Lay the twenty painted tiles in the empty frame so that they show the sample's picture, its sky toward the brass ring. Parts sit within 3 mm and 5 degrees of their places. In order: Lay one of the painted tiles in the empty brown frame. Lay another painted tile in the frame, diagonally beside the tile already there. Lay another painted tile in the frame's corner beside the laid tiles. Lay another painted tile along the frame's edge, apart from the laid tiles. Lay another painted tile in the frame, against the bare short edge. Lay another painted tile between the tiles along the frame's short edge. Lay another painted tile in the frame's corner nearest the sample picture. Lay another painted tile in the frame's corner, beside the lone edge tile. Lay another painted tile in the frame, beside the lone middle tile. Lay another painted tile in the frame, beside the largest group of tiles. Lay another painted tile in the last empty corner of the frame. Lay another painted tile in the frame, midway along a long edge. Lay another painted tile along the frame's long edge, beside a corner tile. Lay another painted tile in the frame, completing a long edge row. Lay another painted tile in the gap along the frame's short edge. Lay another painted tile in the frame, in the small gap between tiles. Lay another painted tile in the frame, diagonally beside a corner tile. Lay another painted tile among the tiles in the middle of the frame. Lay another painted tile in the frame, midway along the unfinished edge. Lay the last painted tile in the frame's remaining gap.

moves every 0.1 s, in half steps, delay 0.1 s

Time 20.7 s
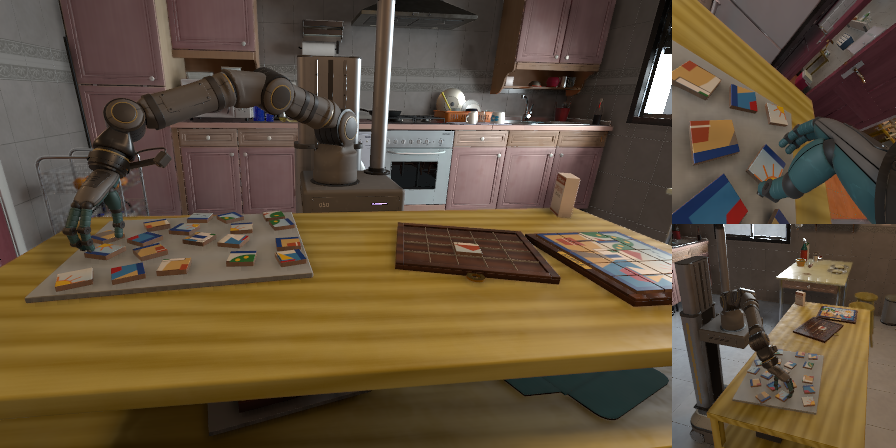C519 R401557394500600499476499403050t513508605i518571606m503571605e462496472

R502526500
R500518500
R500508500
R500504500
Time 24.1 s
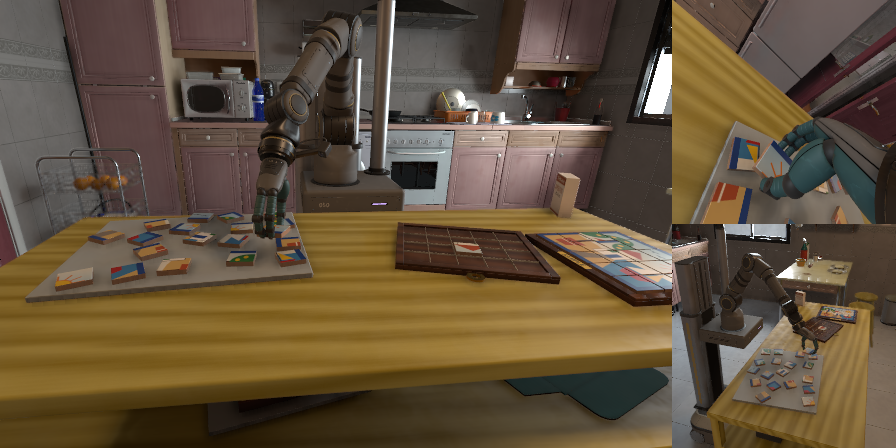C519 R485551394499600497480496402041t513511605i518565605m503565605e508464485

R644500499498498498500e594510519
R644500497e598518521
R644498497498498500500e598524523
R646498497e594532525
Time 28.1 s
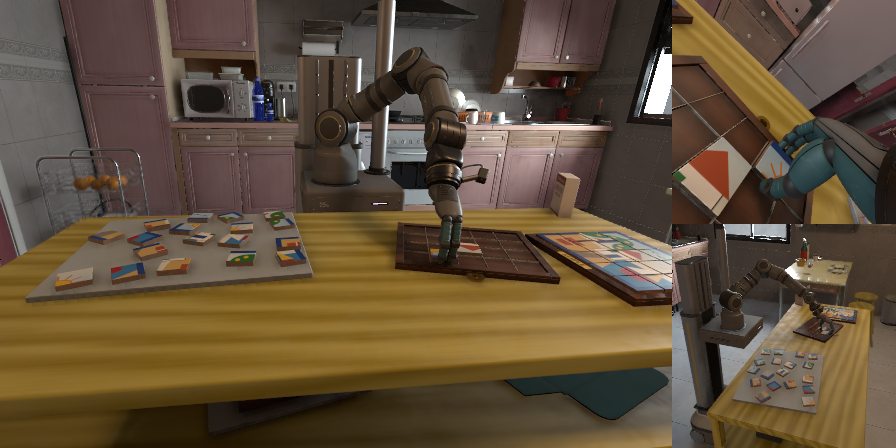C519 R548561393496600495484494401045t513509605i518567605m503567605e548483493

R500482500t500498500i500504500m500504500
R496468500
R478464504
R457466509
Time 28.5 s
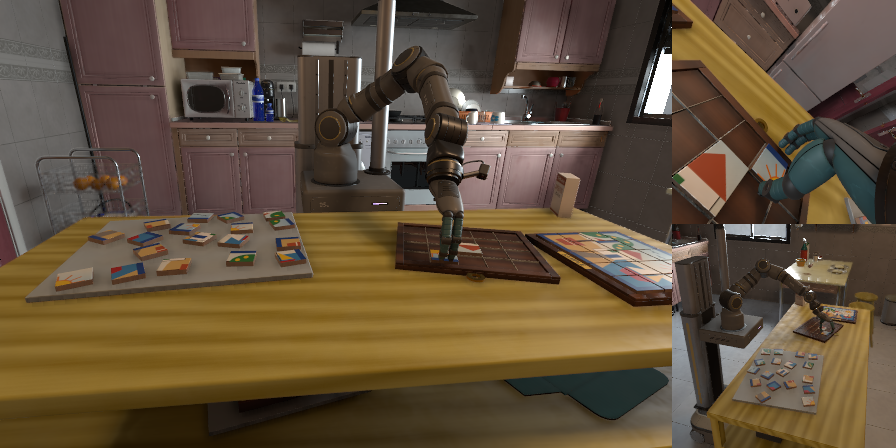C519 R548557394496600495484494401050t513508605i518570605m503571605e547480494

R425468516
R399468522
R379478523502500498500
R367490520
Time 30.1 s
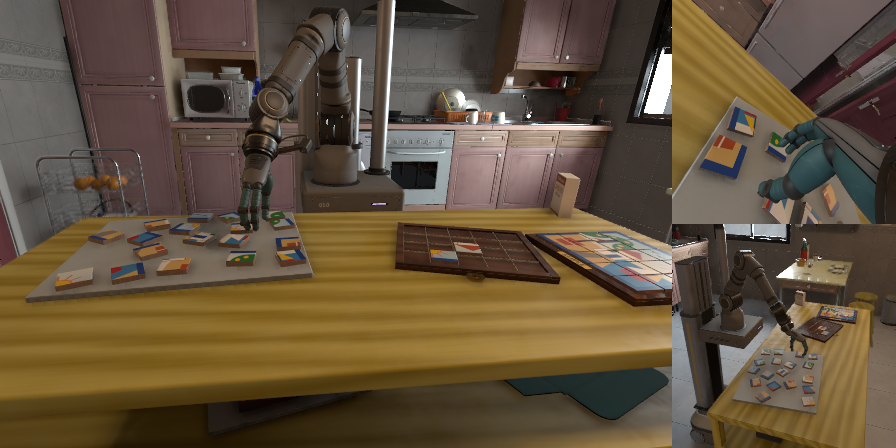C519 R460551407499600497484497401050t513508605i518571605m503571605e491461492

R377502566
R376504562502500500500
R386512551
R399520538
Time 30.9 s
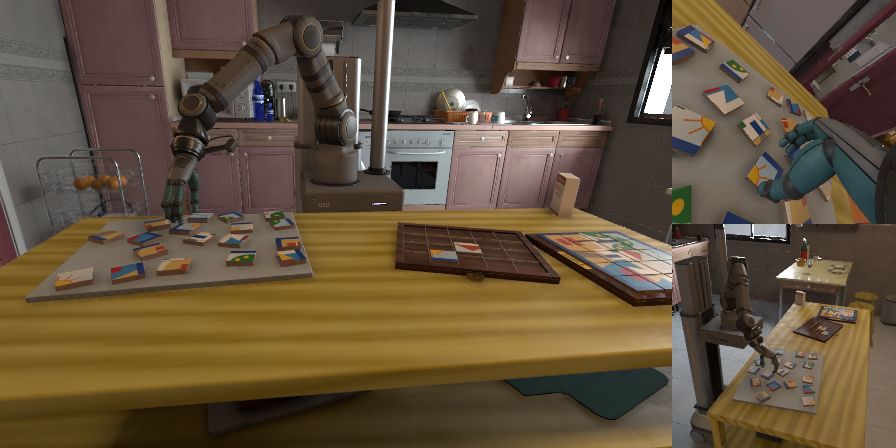C519 R424555423500600499485499401050t513508605i518571605m503571605e477466489

R498510500
hold
hold
R502500500
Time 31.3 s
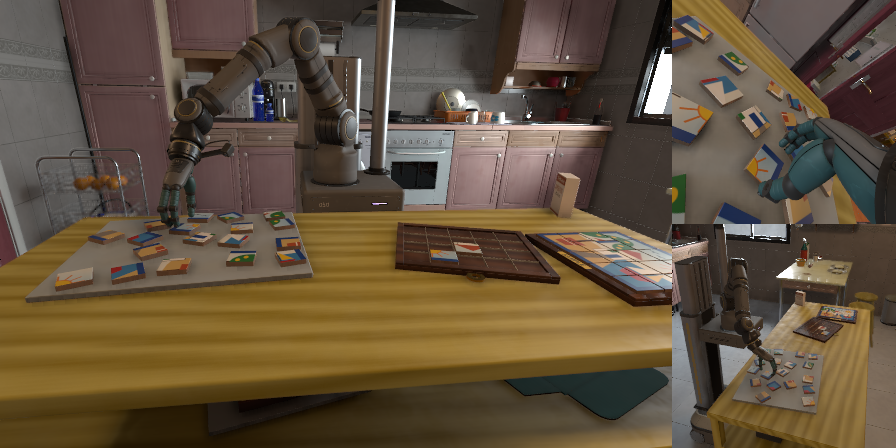C519 R424557423500600499485499401050t513508605i518571605m503571605e477466489

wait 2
R502502498
R504506498
R504516498
R502522500
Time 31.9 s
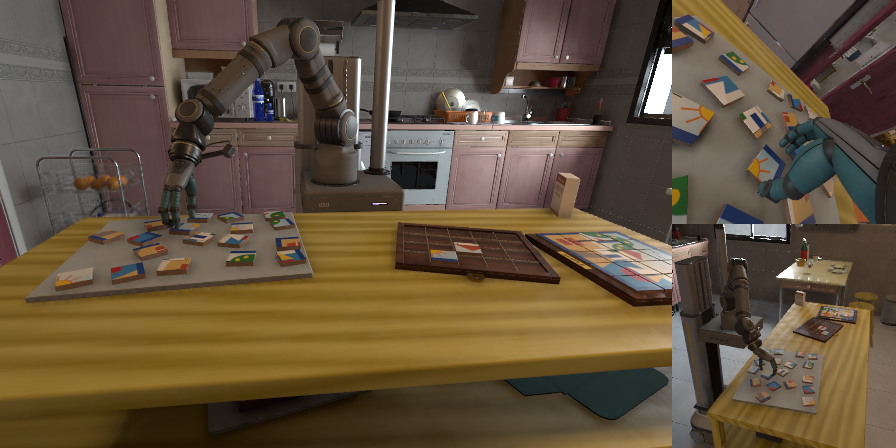C519 R424558423500600499484499401050t513508605i518571605m503571605e476467489

R500524500
R500518500
hold
hold
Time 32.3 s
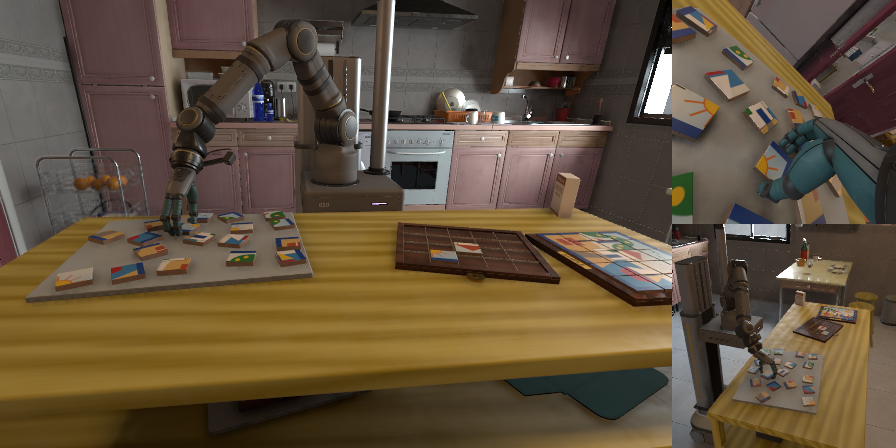C519 R424561423500600499484499401050t513508605i518571605m503571605e475468488

hold
hold
hold
R502500500
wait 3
R500502498t500503500i500497500m500497500
Rt500509500i500494500m500495500
Rt500510500m500495500
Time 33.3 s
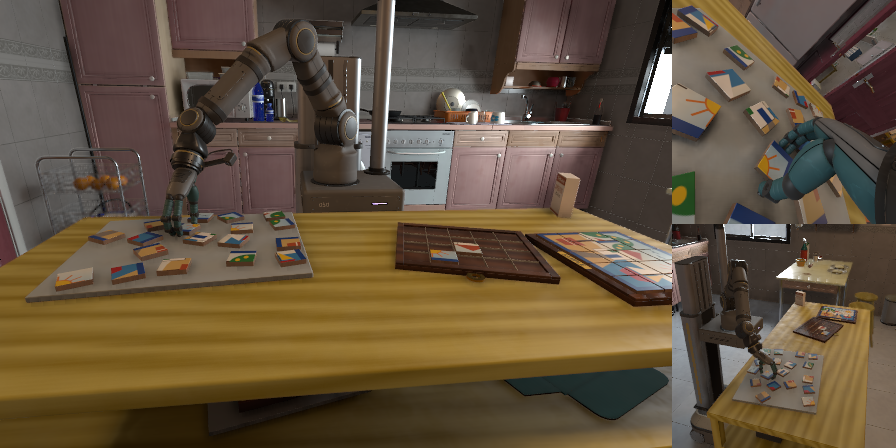C519 R425561423500600499484499401049t513508605i518569605m503570605e475468488

Rt500505500i500495500m500495500
Rt500499500i499500500m500495500
R500500498t500502499i500498500m500499499
R500488500t500505499i500497500
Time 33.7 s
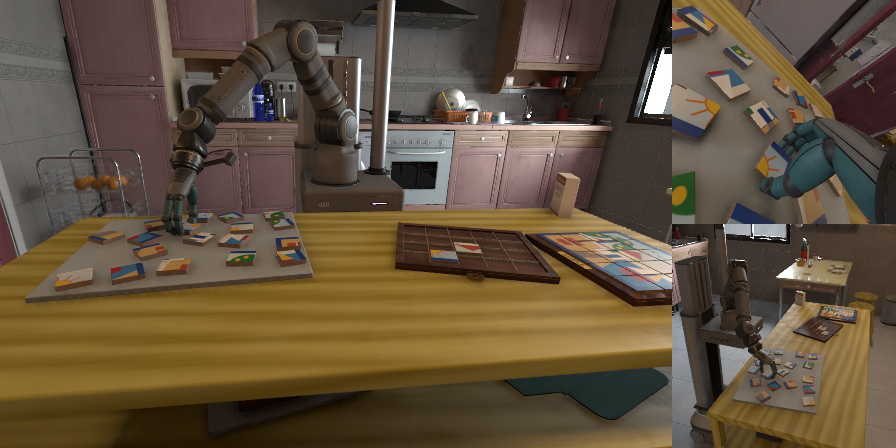C519 R425561423500600499485499401042t512511605i518566605m503565606e475468488

R504472500t501507500
R520462494t500506500m500498500
R539460489498500500500
R568460477i500496500
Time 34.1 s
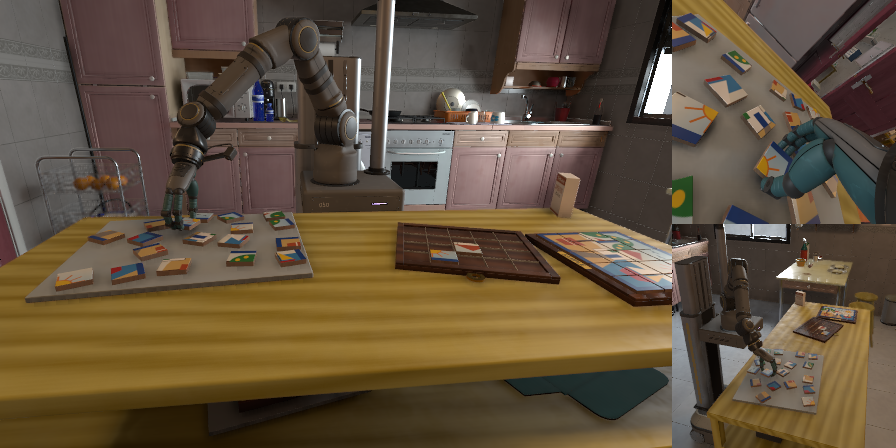C519 R427557422500600499485499401041t513512605i518566605m503566605e479465490

R594462467
R613474451
R620488441
R623498434498500500500
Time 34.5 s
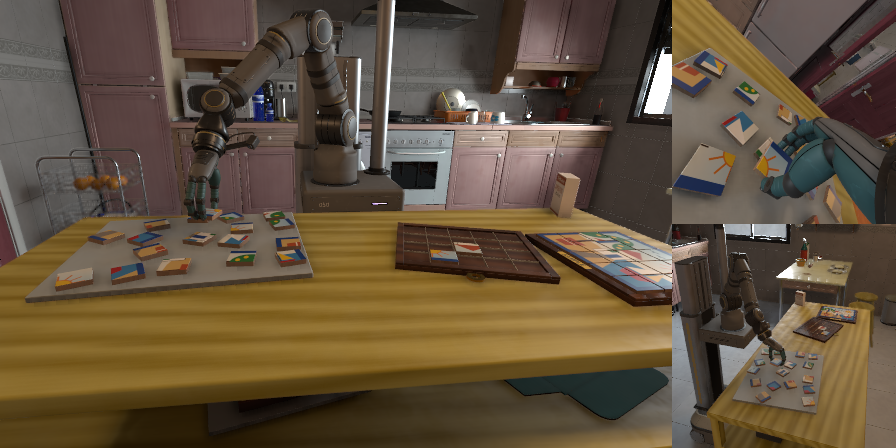C519 R446551415500600498484498401041t512512605i518565606m503566605e488461493

R623498432
R627498436
R628498442
R633500452498502500500
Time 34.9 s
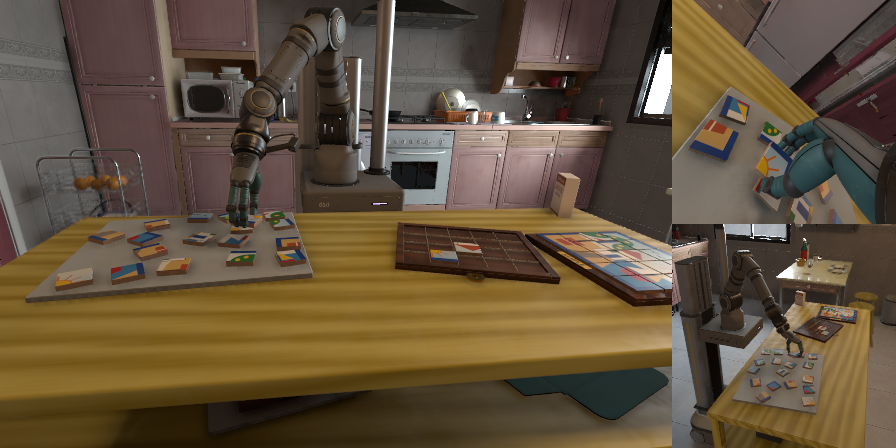C519 R467551404499600497484497401041t512512605i518565606m503566605e496461490

R634500464
R638498473
R639498483498500498500
R642498491
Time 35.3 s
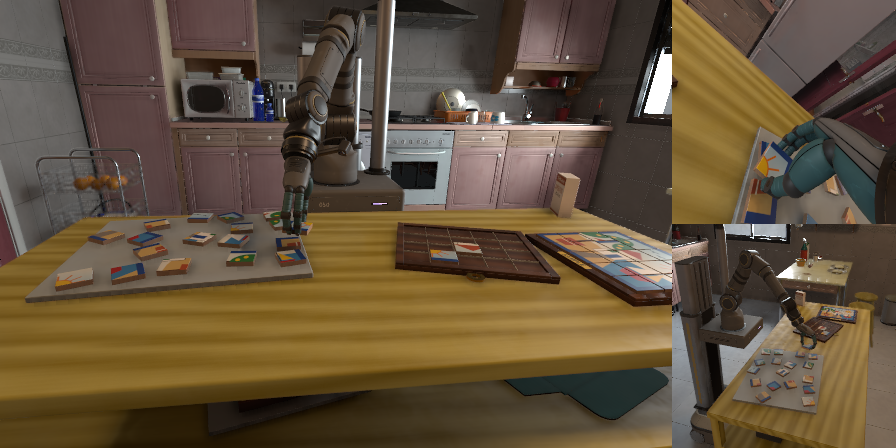C519 R491551398499600497483496401041t512512605i518565606m503566605e510462490

R642500499498502500500
R643500501e610528526
R640504499498500500500e608536526
R628512492e594544517
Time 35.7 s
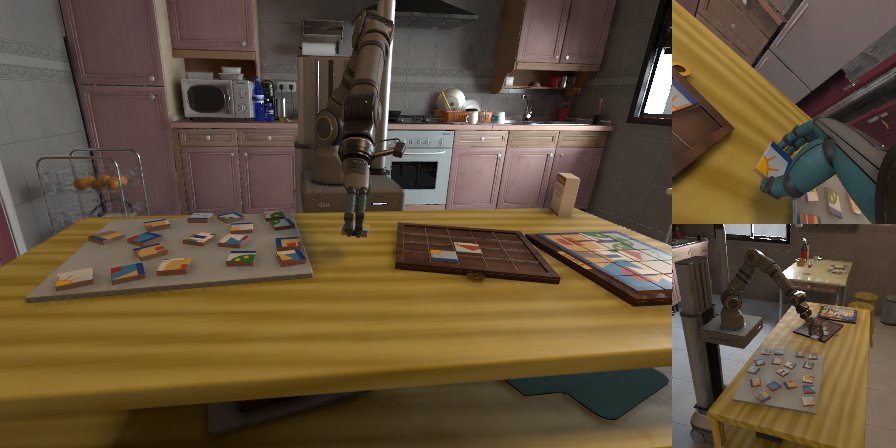C519 R520551398499600495483495402041t512512605i518565606m503566605e529466494

R609524488498500500500e577548504
R579528486
R553526488
R526520494
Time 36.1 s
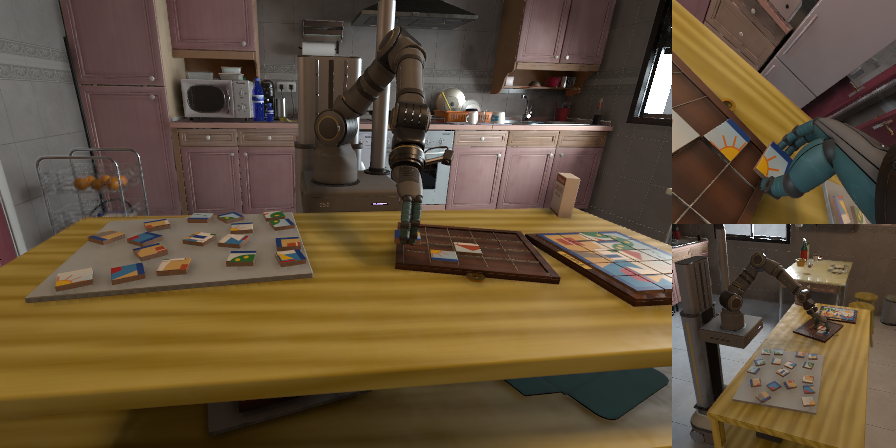C519 R536555396499600495482495402041t512512605i518565606m503566605e540474494

R510516497t501505499i499497499
R500510500
hold
hold
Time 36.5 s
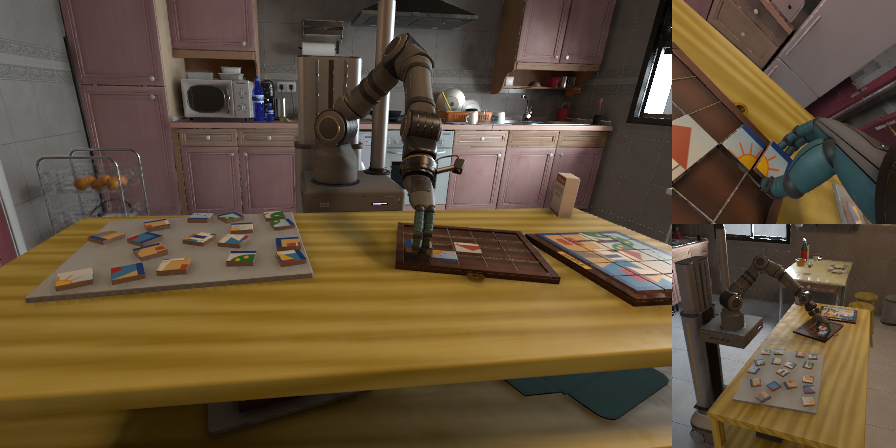C519 R538558395499600495483495402041t513512604i517565605m503566605e541475493

hold
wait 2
R496498498
hold
hold
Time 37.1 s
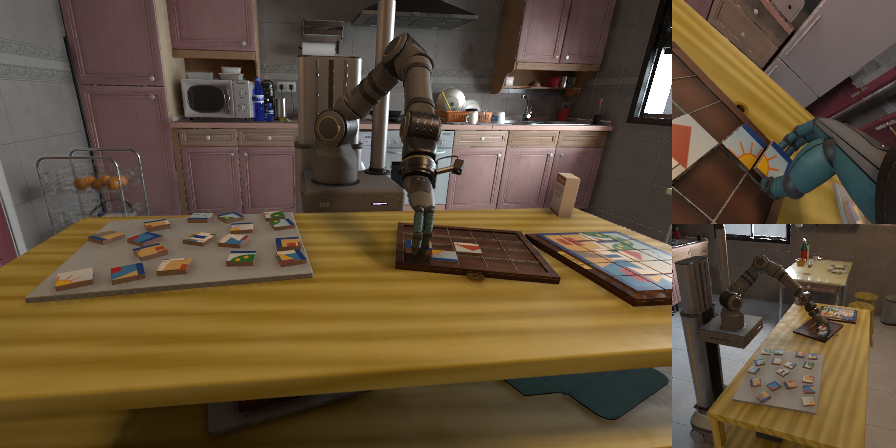C519 R538558395499600495483494402041t513512604i517565605m503566605e541475493

hold
R498506500498500500500
R498512502496500500500
R498516502496500500500
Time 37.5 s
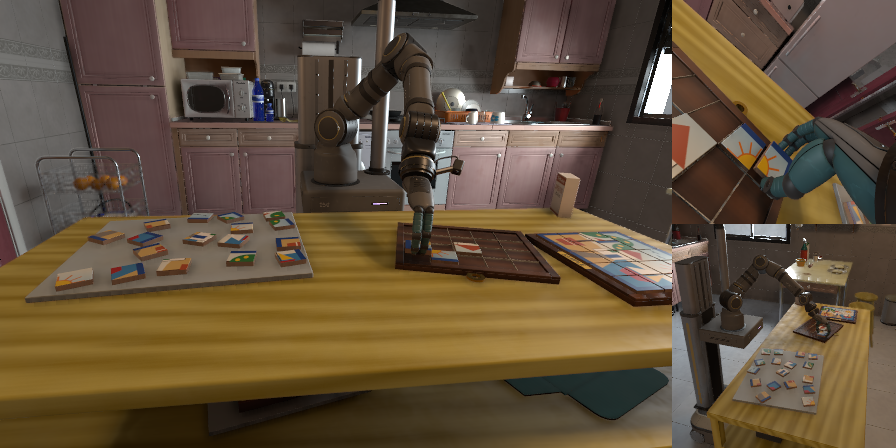C519 R538559395499600493482493402041t513512604i517565605m503566605e541475493

R498514500
hold
hold
Rt499505500
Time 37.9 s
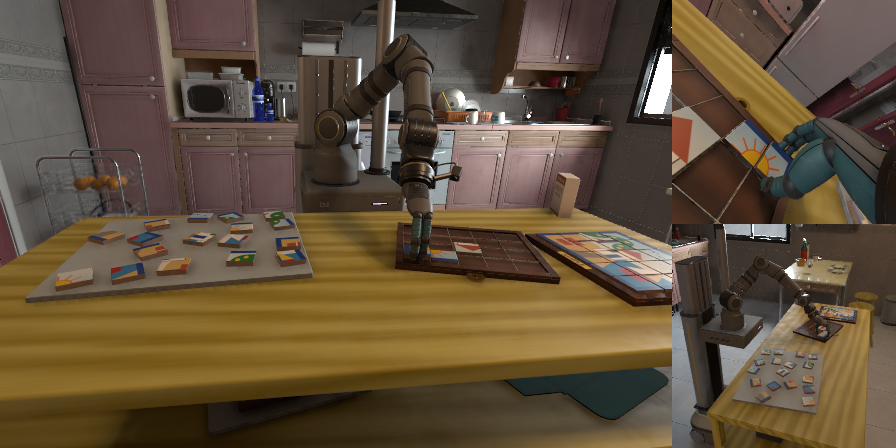C519 R537561395499600493482492402041t513512604i517565605m503566605e542476493

hold
hold
R500500500500498500500t500502500i500498500m500499500
R500502500t501500500i500501500m500499500
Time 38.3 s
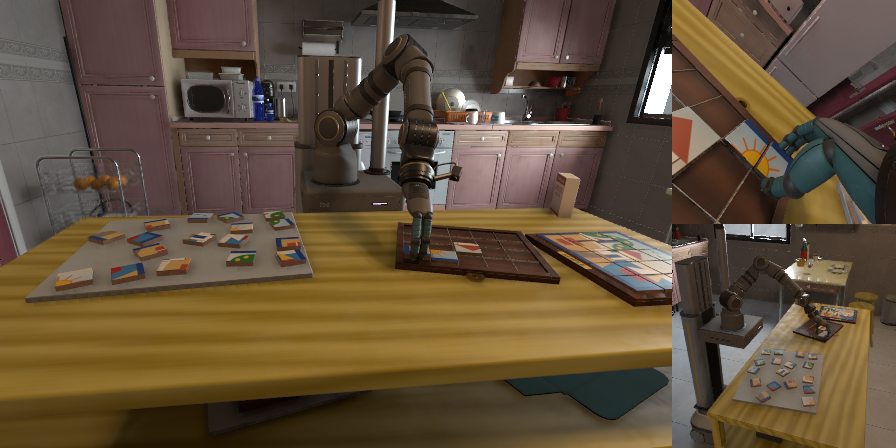C519 R538561395499600492483492402041t512512605i517565605m503566605e542476493

Rt501499500m500501500
Rt501498500i500502500m500502500
R498498500t500498500i500502500m500503500
R498494500t500497500i500503500m500504500
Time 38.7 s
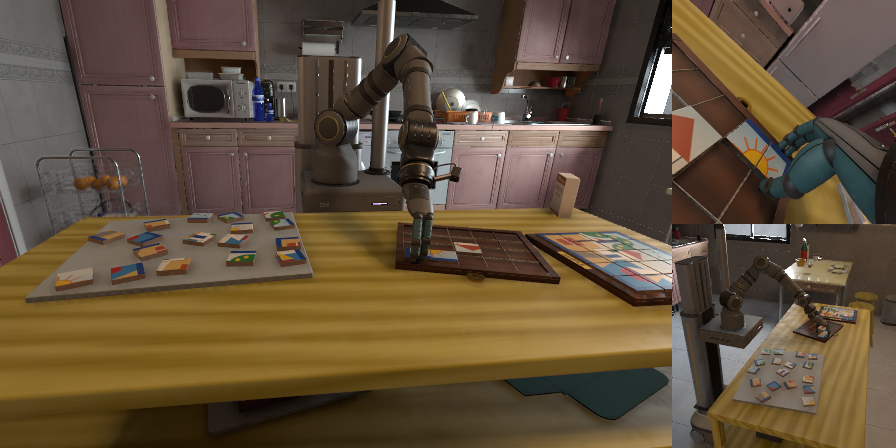C519 R538561395499600492483492402045t513510605i517567605m503568605e541476492

R498480500i500504500
R496468498
R480460498500510498500
R458462495502522498500
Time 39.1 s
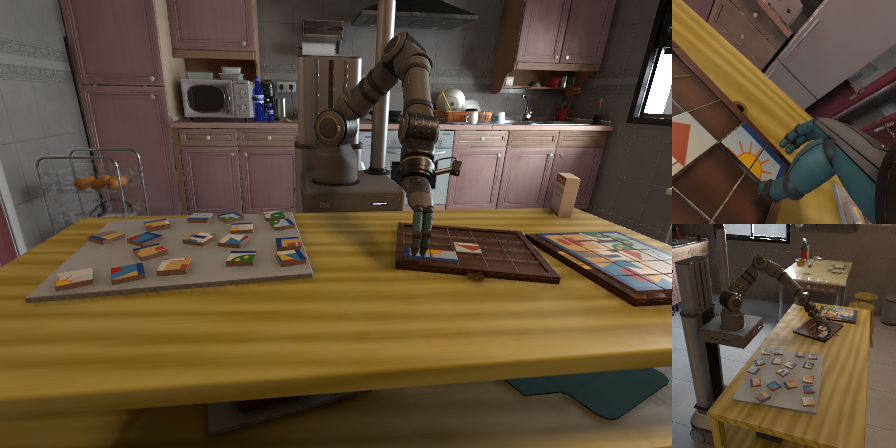C519 R537556395499600492482492402050t513508605i517571605m503570605e541474494

R425466492502540500500
R397472490504554500500
R373482488504566500500
R361492487504572498500
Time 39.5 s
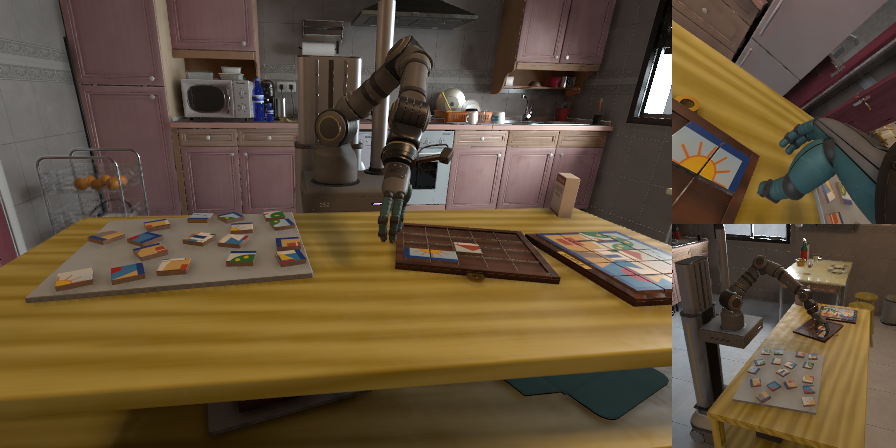C519 R517551393498600496448495415050t513508605i517571605m503570605e544478493

R355498487504574498500
R357500487504574498500
R369508488502568498500
R387518491502558498500e477556434
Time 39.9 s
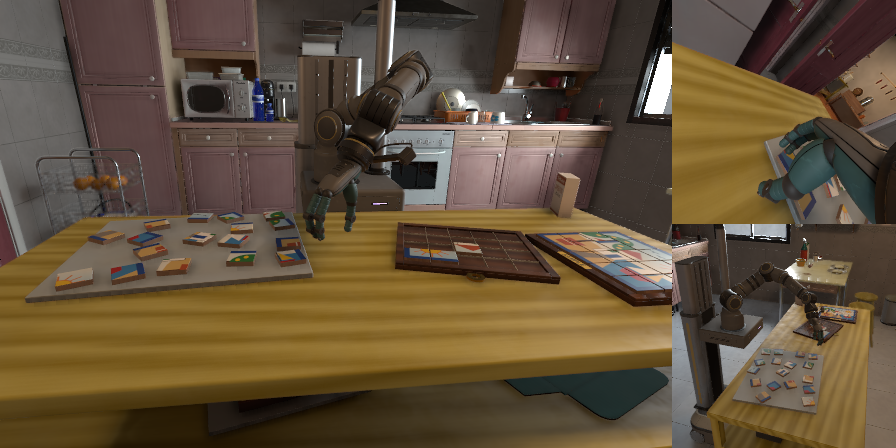C519 R492552391498600499416498446050t513508605i517571605m503570605e543488481

R415522492502544498500
R443522494502530498500
R470520496
R488516499
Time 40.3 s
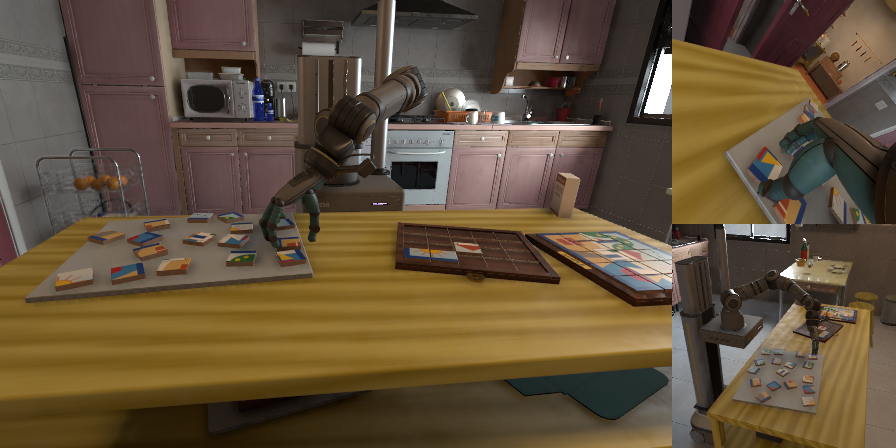C519 R482555390500600500408500462050t513508605i517571605m503570605e539495473

R498510500
hold
hold
R498500500
hold
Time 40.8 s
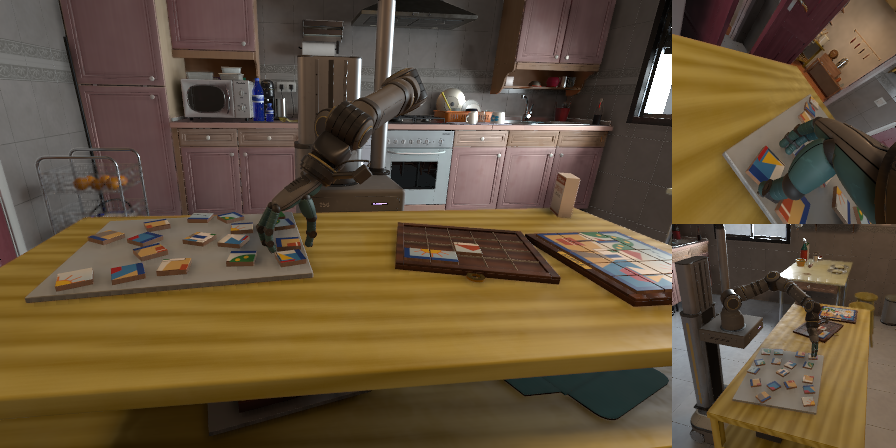C519 R482557390499600500408499461050t513508605i517571605m503570605e539495472

R498502500
R498514500498502500500
R498526500
R498528500
R498520500
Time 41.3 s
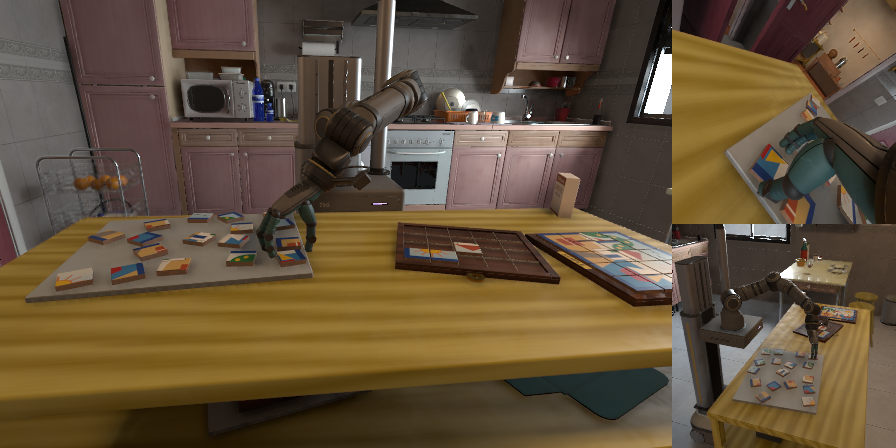C519 R482561390499600499407499462050t513508605i517571605m503570605e539497472

hold
hold
hold
R500502500t500503500i500497500m500497500
Rt500505500i500495500m500495500
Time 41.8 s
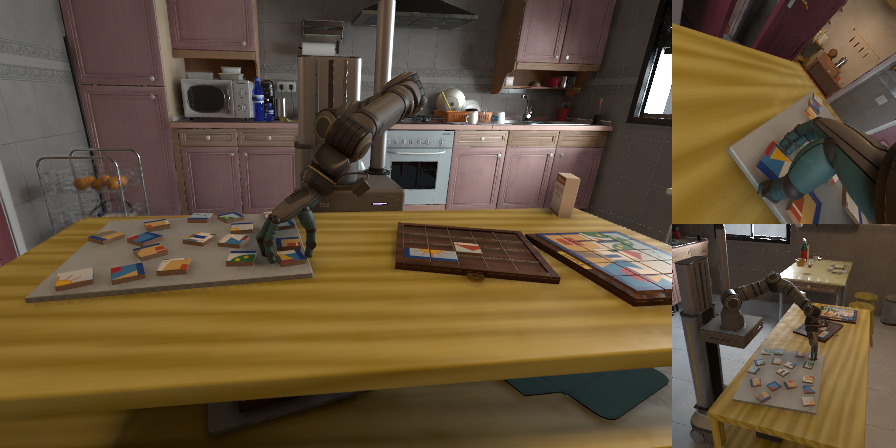C519 R482562390499600499407499462050t513508605i517571605m503570605e540497472

Rt500505500i500495500m500495500
R498502500t500501500i500495500m500495500
R498502500t500499500i500495500m500495500
R498500500i500495500m500495500
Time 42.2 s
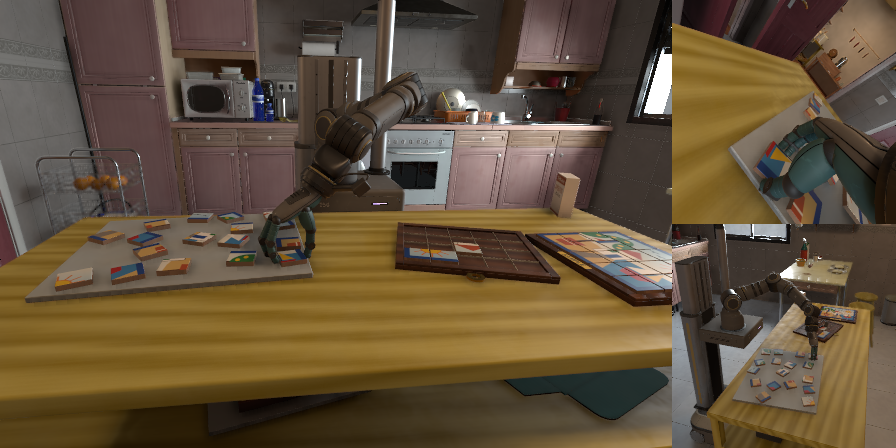C519 R482562390499600499407499462042t513510605i517565605m503565605e540497472

R500486500t500503500i500499500m500499500
R502472502500498500500t500507500
R508464505500488500500
R519466511500474500500t500507499i500498499m500499499
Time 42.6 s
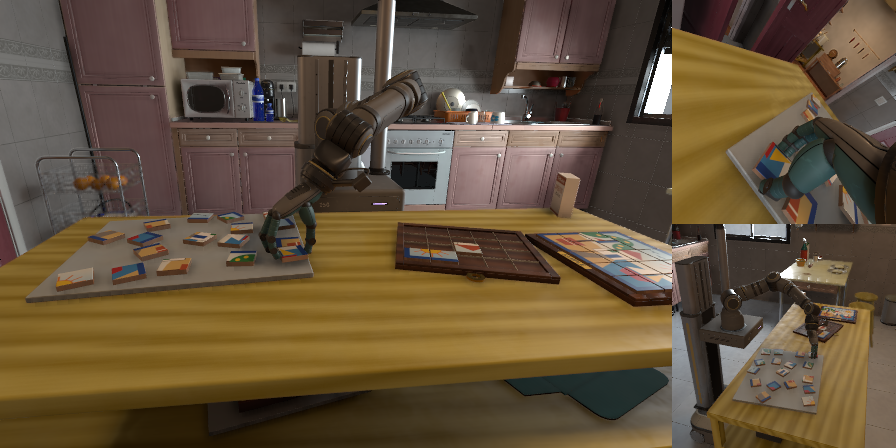C519 R483558391499600499408499460041t513511605i517565605m503565606e540495473

R533466515502456500500i500496499m500497499
R546466523502442500500i500496500
R556472526502430498500
R560480529502424498500
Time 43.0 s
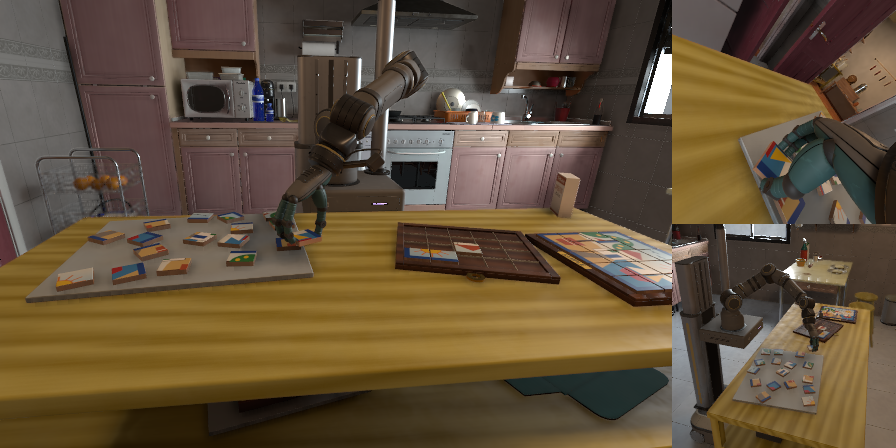C519 R490552394500600499426499432041t513511604i517565605m503565605e539481482

R560490527504422498500
R560496525504422498500
R562500521504422498500
R562500519502422498500
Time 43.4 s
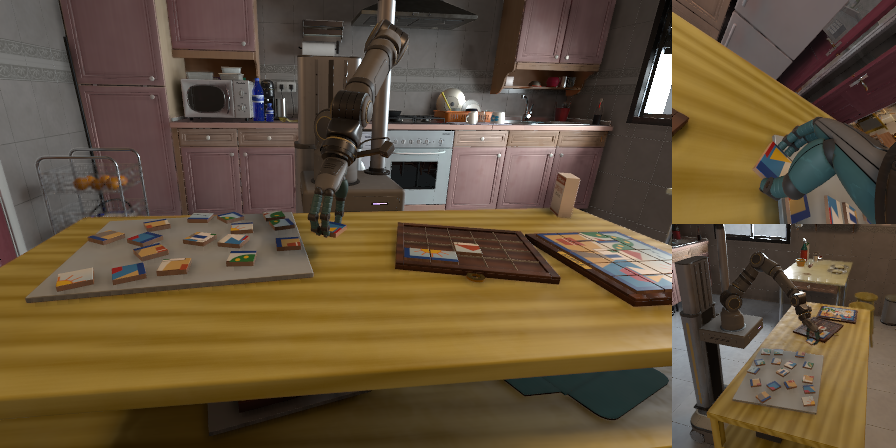C519 R503551400500600502474502404041t513511604i517564605m503565605e525466490

R564498517502422500500
R561496515502422500500e428478508
R562496519504422500500
R562498525504422498500
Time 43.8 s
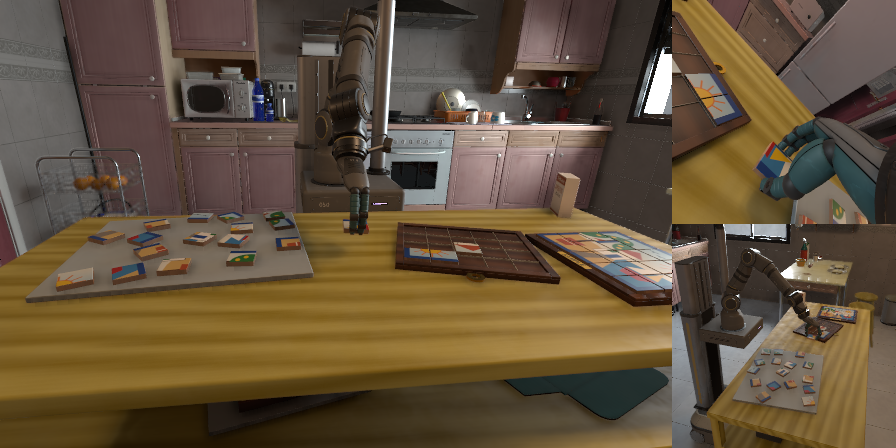C519 R513551403499600503516503401041t513511604i517564605m503565605e511461492

R563500531504422498500
R563500537502422500500
R563500539502422500500
R561502541502422500500
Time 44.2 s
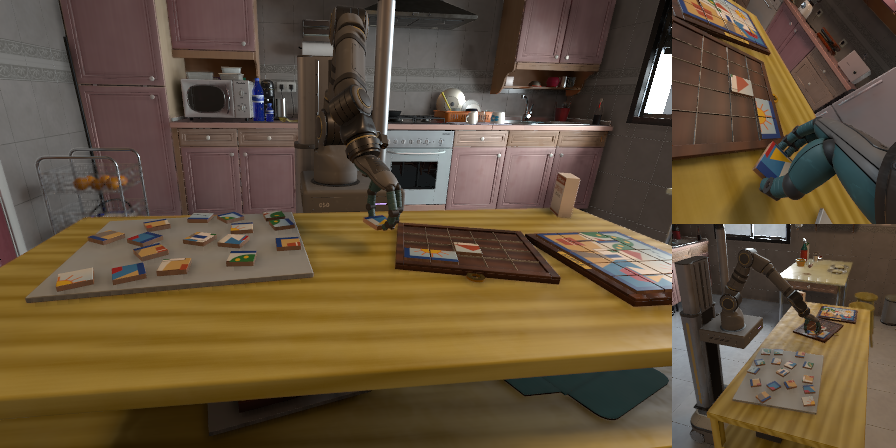C519 R525551409497600503561504421041t513511604i517564605m503565605e506460492

R561508537504422502500
R561514535504422502500
R556520530502428502500
R548524524502438500500
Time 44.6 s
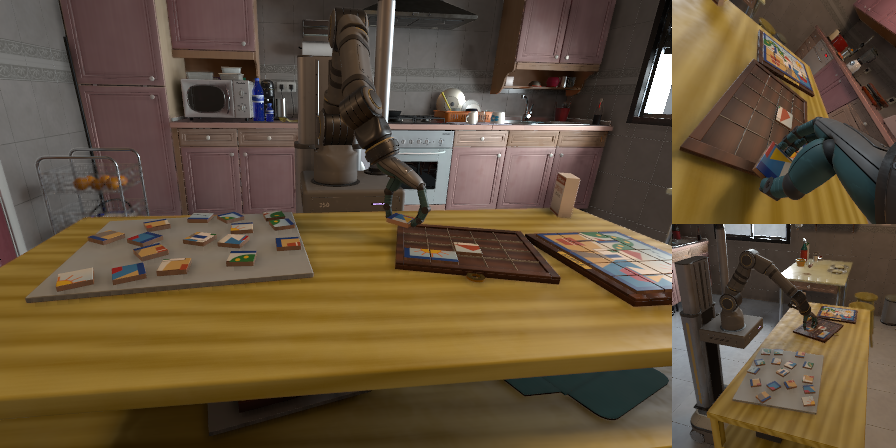C519 R536553416494600502591506459041t513511604i517564605m503565605e507462488

R535522517502454500500
R525518512502468500500
R513514507500482500500
R504514504
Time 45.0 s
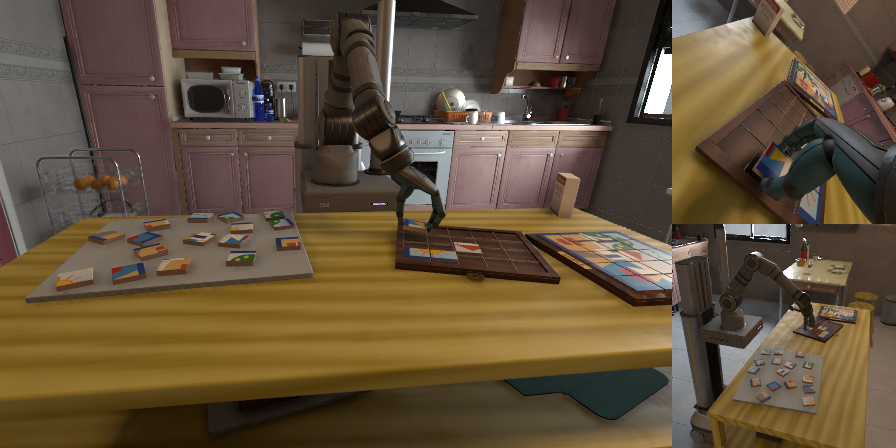C519 R541557419494600501598507482041t513511604i517564605m503565605e508465484

R500510500
hold
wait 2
R500504498
R500510496502502498500
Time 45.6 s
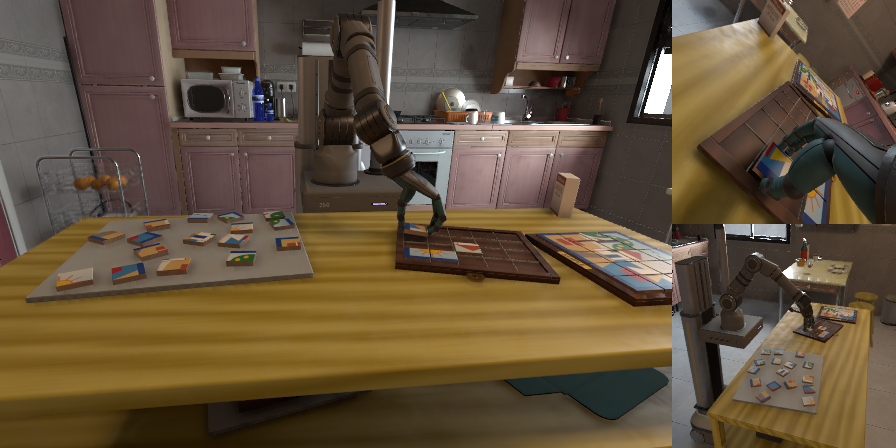C519 R542558419494600501598507482041t513511604i517564605m503565605e508465483

R500514496
R498512496
R498508498
hold
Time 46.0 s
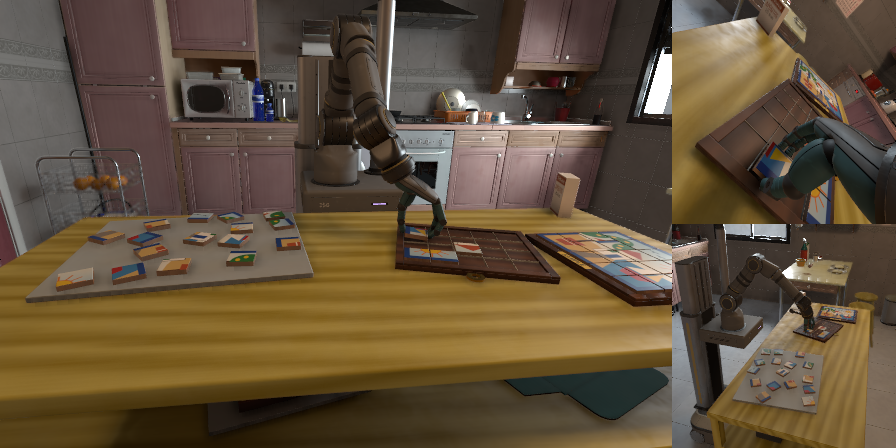C519 R542560418494600502598506482041t513511604i517564605m503565605e508466482

hold
hold
R498500500502498498500t500503500i500498500m500499500
R498502502t499500500i500499500m500499500
Rt500499500i500501500m500501500
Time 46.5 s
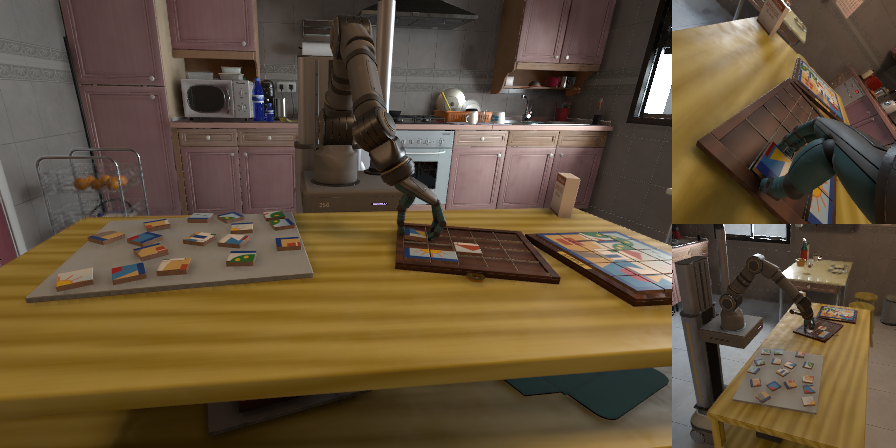C519 R542561418495600503598505483042t512510604i517565606m503565605e508467481

Rt500498500i500502500m500502500
R500496500t500498500i500503500m500503500
R500492498t500497500i500503500m500503500
R500480498t500498500i500505500m500504500
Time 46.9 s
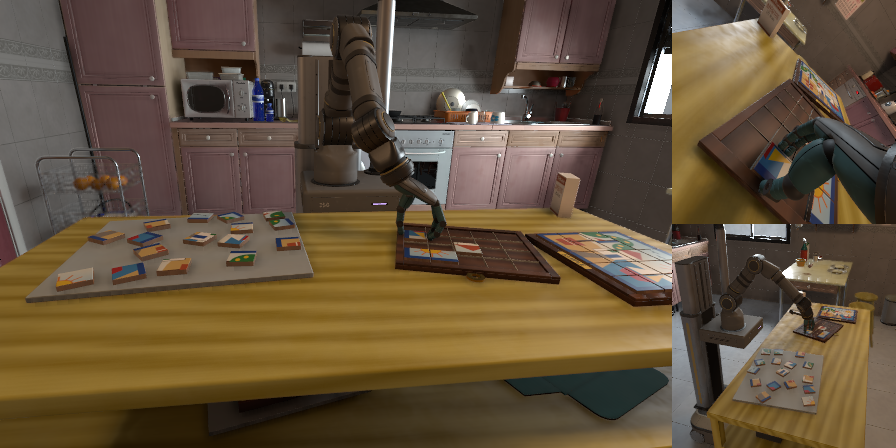C519 R542560419495600503598505483046t512508604i518567606m503568605e508467481

R496470500
R481464508500496500500
R459466517500492498500
R428468528500486498500
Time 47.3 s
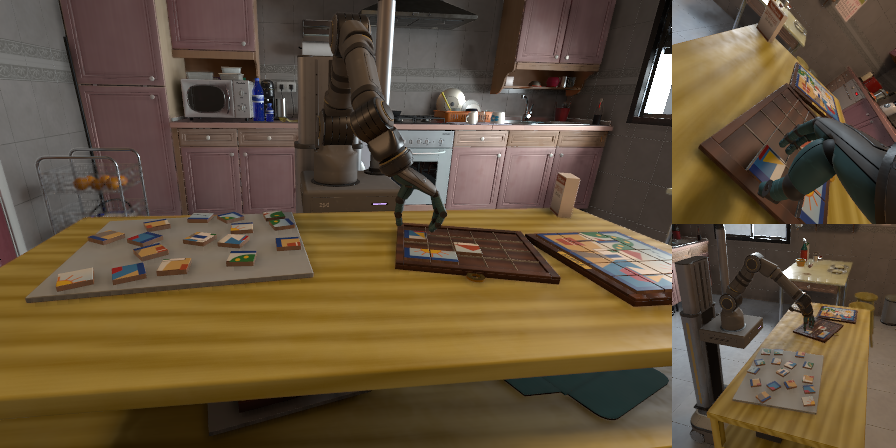C519 R539555420495600502599505485051t512507604i518571606m503570605e506464484

R403470538500480498500
R381480545500476498500
R371490550500474496500
R366498552500474496500
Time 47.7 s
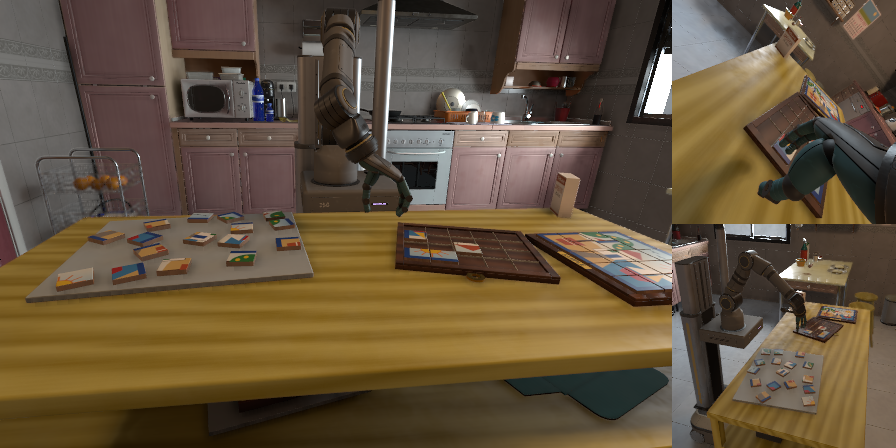C519 R519551427497600501600503498051t512507604i518571606m503570605e500461489

R366500552500472498500
R366500552500472498500e474502498
R366500552502472498500
R366500552502474498500
